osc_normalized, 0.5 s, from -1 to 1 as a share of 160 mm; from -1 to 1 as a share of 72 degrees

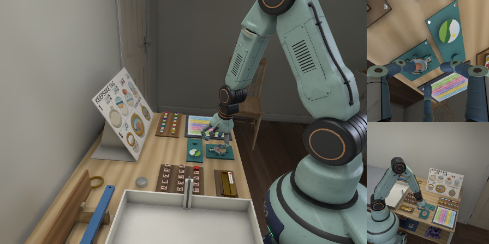R 227 -333 59, 10 -25 -96, 49 -83 27, 54, tips 0 -35 135, 31 18 136, -31 17 136. Base. Camera 359 504 601, 1 -88 -48, -100 -4 6

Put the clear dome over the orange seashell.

[0.100, 0.079, 0.026, 0.018, 0.004, 0.006, 0.23, 0.000, 0.000, 0.000, 0.000, 0.000, 0.000, 0.000, 0.000, 0.000, 0.000, 0.000, 0.000]
